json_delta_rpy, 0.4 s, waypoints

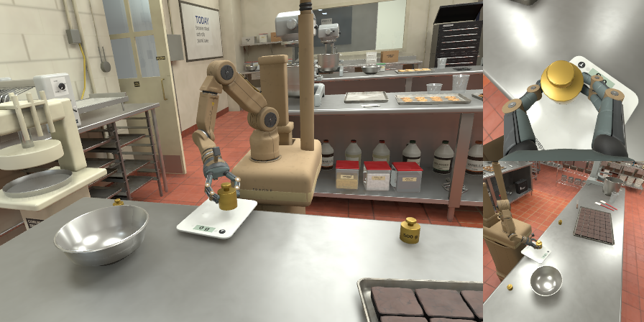R 390 -34 83, 64 52 -57, 64 -77 0, 45, tips 0 -31 122, 10 28 123, -10 28 123. Camera 1150 284 464, -89 -31 -33, -30 95 -8

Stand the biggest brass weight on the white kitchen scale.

{"arm": {"position": {"x": -5.3, "y": -2.5, "z": -2.9}, "rotation": {"roll": 0.0, "pitch": 0.3, "yaw": 0.2}, "grip": 0.29, "thumb": {"thumb_x": 0.0, "thumb_y": 27.9, "thumb_z": -8.8}, "index": {"index_x": 0.0, "index_y": -23.4, "index_z": -6.8}, "middle": {"middle_x": 0.0, "middle_y": -23.6, "middle_z": -6.8}}}
